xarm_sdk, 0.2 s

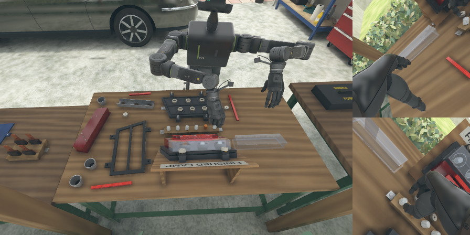R 607 47 71, 0 0 -100, 92 39 0, 15, tips 15 26 124, 15 68 125, 6 44 74, -10 41 66, -21 39 60. L 464 301 135, 0 0 -100, -100 1 0, 96, tips 15 12 123, 21 -106 124, 4 -106 125, -13 -107 122, -28 -104 102. Base. Camera 1169 -104 783, -63 -7 -77, -10 100 -1
right.set_servo_cartesian([606.7, 46.6, 71.1, 179.8, 0.0, 113.0])
right.set_gripper_position(133)
right.move_thumb(14.8, 25.6, 124.1)
right.move_index(15.4, 67.8, 125.3)
right.move_middle(6.0, 43.6, 74.2)
right.move_ring(-9.7, 40.5, 66.0)
right.move_little(-21.3, 39.3, 59.8)
left.set_servo_cartesian([463.5, 301.4, 135.0, 179.9, -0.2, -90.5])
left.set_gripper_position(850)
left.move_thumb(15.1, 12.0, 123.1)
left.move_index(21.1, -105.7, 124.2)
left.move_middle(4.0, -106.2, 125.3)
left.move_ring(-12.5, -106.9, 121.5)
left.move_little(-28.1, -104.4, 102.2)
base.move(0.0, 0.0, 0.0)

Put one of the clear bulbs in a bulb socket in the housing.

right.set_servo_cartesian([606.9, 44.7, 71.3, 179.8, 0.0, 113.0])
right.set_gripper_position(135)
right.move_thumb(14.6, 25.5, 124.1)
right.move_index(14.9, 68.0, 125.2)
right.move_middle(5.9, 43.6, 73.6)
right.move_ring(-9.7, 40.6, 66.1)
right.move_little(-21.1, 39.3, 59.9)
left.set_servo_cartesian([463.2, 300.5, 136.0, 179.9, -0.2, -90.5])
